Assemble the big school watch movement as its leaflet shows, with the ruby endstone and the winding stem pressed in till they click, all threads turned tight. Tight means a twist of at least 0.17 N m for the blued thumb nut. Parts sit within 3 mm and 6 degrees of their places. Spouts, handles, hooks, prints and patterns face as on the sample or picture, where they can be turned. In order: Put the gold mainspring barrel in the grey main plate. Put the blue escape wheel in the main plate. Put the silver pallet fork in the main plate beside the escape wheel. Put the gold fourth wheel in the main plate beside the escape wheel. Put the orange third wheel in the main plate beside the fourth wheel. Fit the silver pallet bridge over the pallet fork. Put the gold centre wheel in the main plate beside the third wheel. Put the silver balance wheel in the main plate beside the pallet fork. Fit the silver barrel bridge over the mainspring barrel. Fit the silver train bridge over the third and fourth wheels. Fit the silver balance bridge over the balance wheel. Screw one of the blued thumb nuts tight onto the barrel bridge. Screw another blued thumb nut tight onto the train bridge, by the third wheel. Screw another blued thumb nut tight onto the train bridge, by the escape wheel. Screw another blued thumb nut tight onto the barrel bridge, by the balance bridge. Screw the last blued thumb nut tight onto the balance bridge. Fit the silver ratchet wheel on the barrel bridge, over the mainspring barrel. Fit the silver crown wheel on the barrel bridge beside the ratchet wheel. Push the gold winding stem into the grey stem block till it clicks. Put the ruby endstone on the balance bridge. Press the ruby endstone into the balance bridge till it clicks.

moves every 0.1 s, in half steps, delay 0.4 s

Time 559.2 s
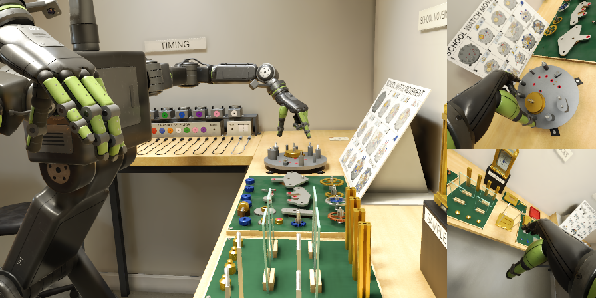C512 R454524366499600500594501465096t515488623i521606624m504606625r487607622l472604602e374525375 L553566583502600499427502569071t515510624i516395624m505454585r490460566l478461560e465515627

L494498467t500489501i500512501
L492496450t500487500i500512498
L491496444500498500500t500491496i500510489
L490496433t500490491i501512483
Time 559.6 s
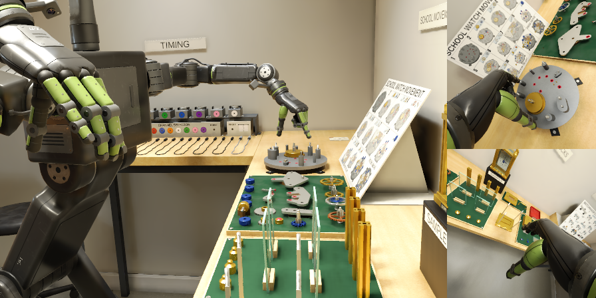C512 R454524366499600500594501465096t515488623i521606624m504606625r487607622l472604602e374525375 L553566582502600499427502569067t515510624i515399625m506457575r490460566l478461560e465515627

L487496412498498499500t501488483i501510485
L484496399498496499500t501490486i502510492
L482496395t501489491i501510498
L483496394498496499500t501489497i502512500
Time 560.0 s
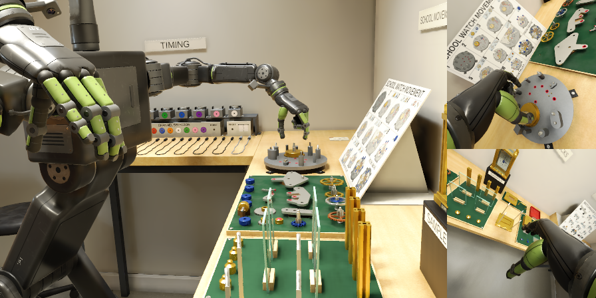C512 R454524366499600500594501465096t515488623i521606624m504606625r487607622l472604602e374525375 L551566569502600499427502568041t515494621i515419615m506457574r490460566l478461560e468514626

L483498397t501489499i501507500
L483498397t501491499i501505500
Re500498500 L483500397500496500500i500503500e569492453
L483500397498496499500t500496500e571492447
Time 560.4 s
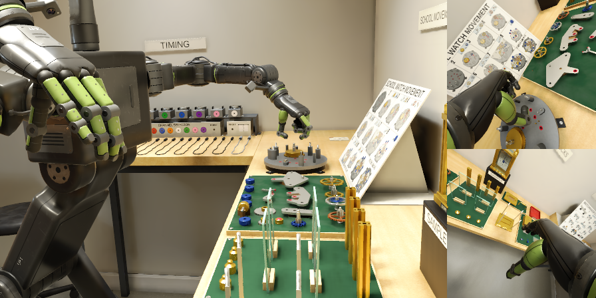C512 R454524366499600500594501465096t515488623i521606624m504606625r487607622l472604602e374525375 L548565550503600498425503567023t516481607i517430608m506457574r490460566l478461560e475514623

L483500397498496499500t499503500i500503499m500500499r500500499e572494437
L482502398497496500500t500501500i500501500m500499500r499500500e569494430
L483502397498496499500t500500499i500503499m500499500
L483504397t501494498i501505498m500500498r500499498l501500498
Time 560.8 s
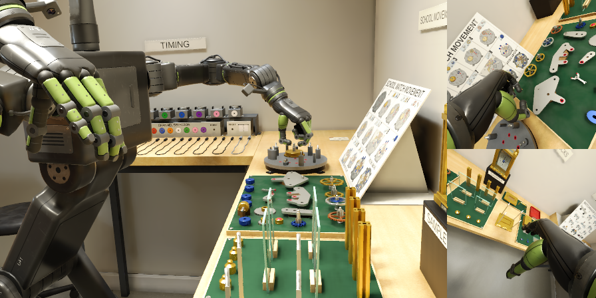C512 R454524366499600500594501465096t515488623i521606624m504606625r487607622l472604602e374525375 L544565527504600498424504565009t518471606i518436608m506457574r490460566l478461560e489513615

L482506398498496499500t500499500i500501500m500501500r501500500l501500500
L483506401t500499501i499497501m500500501
L484508399498496499500r500500501e545506397
L484510399e537504394
